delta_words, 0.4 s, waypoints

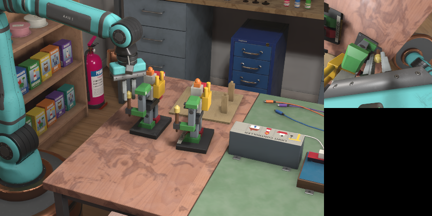R -112 786 1541, 0 100 0, -93 0 -36, 17. Camera 937, 0 48 88, 100 0 0

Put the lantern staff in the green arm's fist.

R down 8 tipaway 0 close 17
